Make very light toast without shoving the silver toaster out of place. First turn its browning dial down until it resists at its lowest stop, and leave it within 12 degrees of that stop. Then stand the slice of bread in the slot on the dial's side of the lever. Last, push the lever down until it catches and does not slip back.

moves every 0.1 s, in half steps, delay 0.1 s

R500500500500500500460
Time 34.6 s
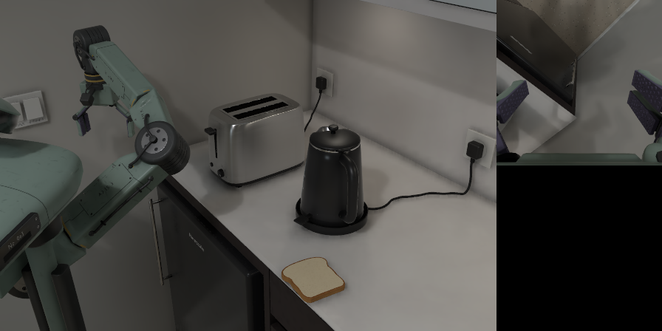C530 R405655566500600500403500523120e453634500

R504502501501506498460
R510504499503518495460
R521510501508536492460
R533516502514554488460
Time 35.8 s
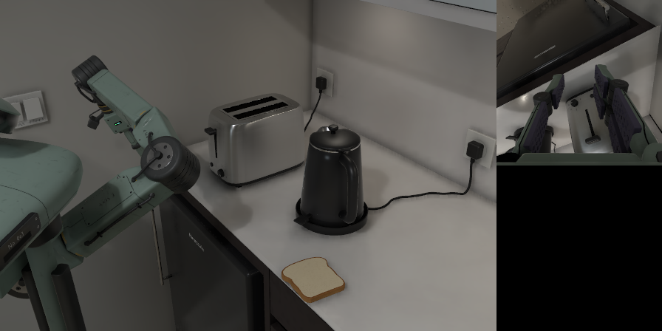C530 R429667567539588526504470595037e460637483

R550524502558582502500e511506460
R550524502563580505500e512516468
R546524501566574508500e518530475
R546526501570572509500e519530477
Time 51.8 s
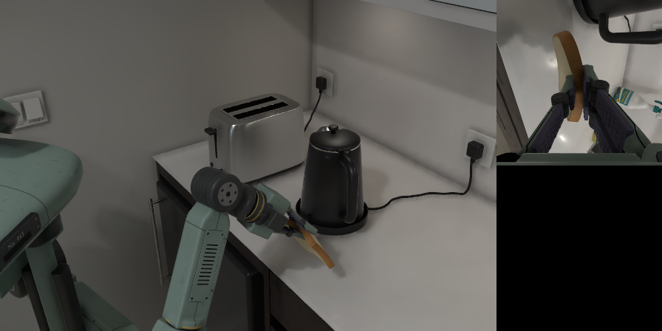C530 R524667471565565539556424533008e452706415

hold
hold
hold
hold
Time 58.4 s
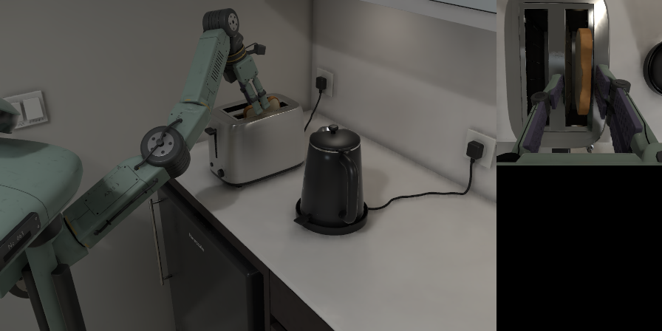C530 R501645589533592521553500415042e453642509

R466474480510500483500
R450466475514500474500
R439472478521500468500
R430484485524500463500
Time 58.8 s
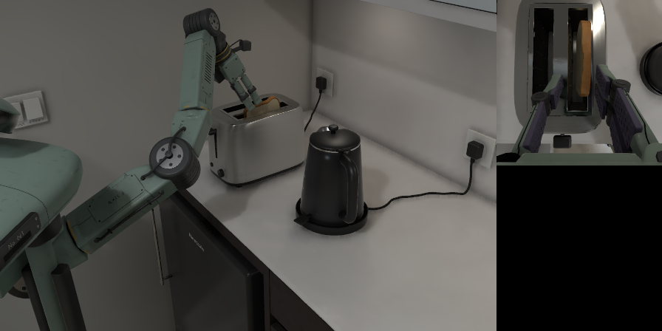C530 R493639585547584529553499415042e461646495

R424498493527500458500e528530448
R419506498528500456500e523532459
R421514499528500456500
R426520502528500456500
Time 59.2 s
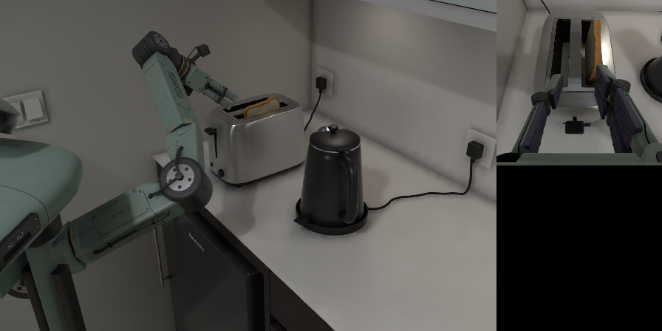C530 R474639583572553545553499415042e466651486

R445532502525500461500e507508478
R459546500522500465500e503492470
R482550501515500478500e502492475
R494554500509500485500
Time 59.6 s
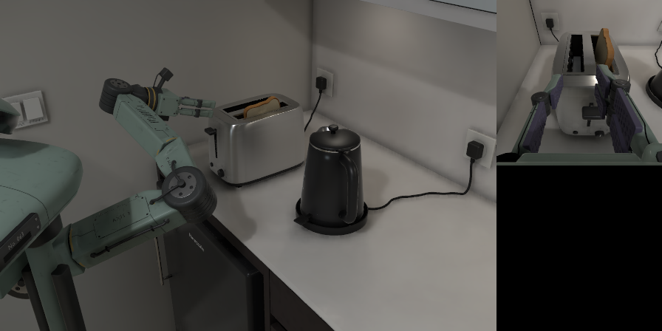C530 R465647583582527551553500415042e467651480

R500554500504498493500
R500550500
R500550500500500500500e501502496
R500556500e497488495
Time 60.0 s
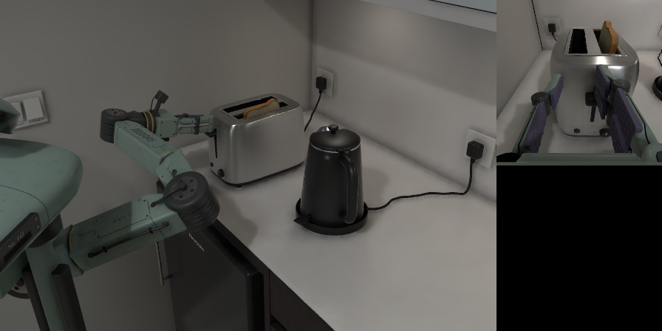C530 R465658583583521552553500415042e468654479

R502554500e499496496
R500550500e502510501
R500542500
R500530500
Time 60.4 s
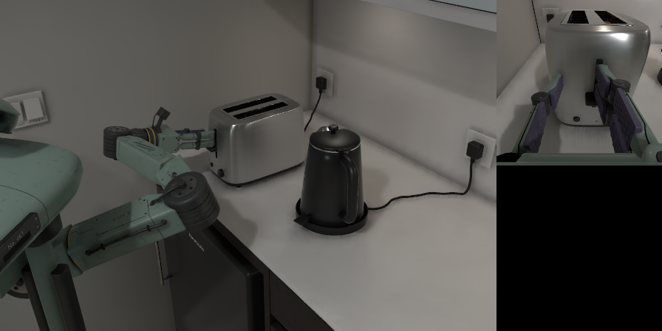C530 R465669583583520552553500415042e468655479

R500518500
R500510500
hold
hold
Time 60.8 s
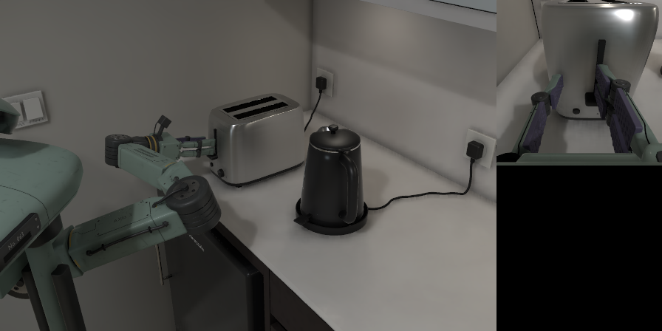C530 R465672583583521552553500415042e469656479

hold
R498494499
R493488498
R483478490
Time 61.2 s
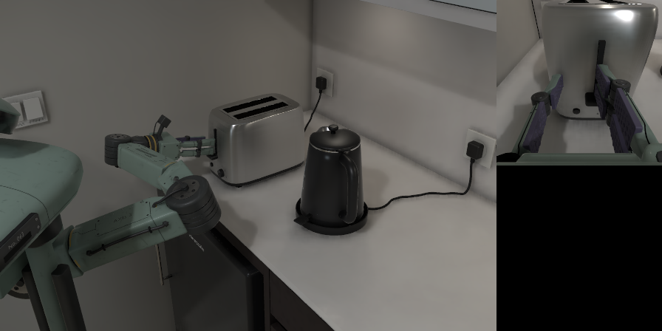C530 R465671583583521552553500415042e469656479

R471470483499500502540
R458464472497500505540
R448464468497500505540
R447466468497500505540
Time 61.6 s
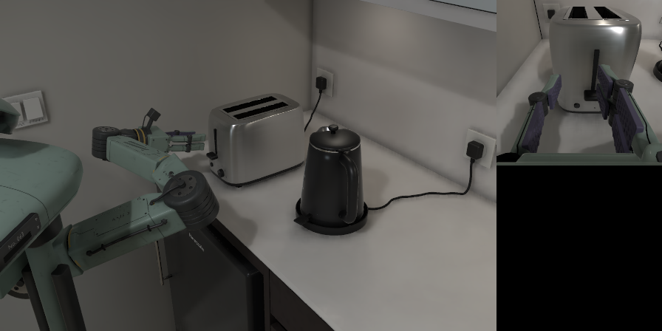C530 R456664577582524552554500416054e467652479

R449470470495502505540
R463478476497502505540
R476486486499500502540
R490494492500500500540
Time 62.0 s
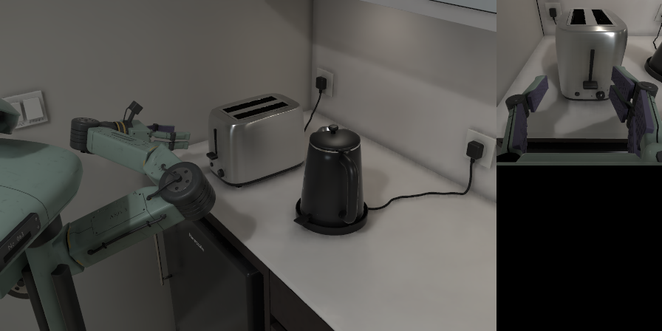C530 R448659572581527551554500416089e466649482

hold
R500500500
hold
hold
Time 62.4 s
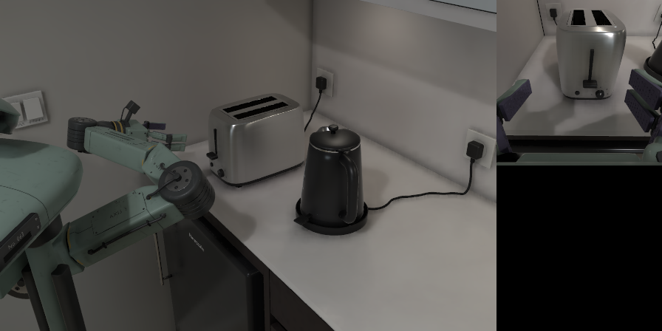C530 R447659572581527551553500415120e466649482

hold
hold
hold
hold
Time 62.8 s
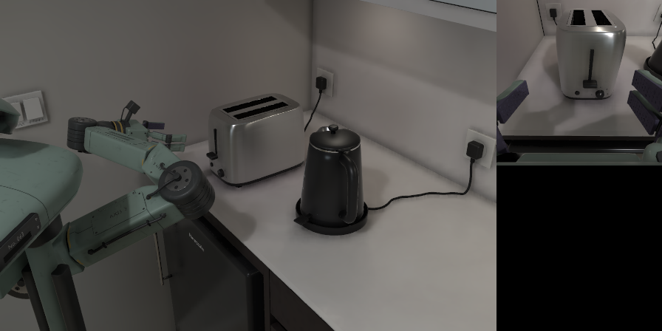C530 R447659572581527551553500415120e466649482

hold
hold
hold
hold
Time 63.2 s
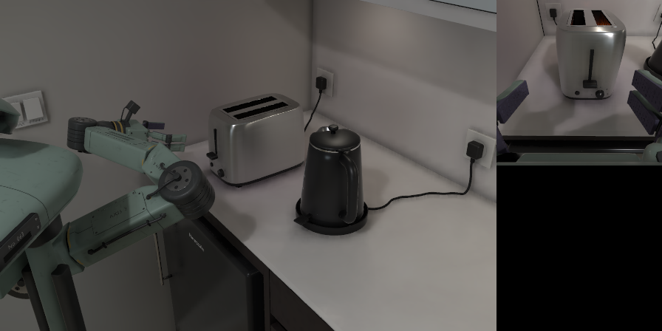C530 R447659572581527551553500415120e466649482

done
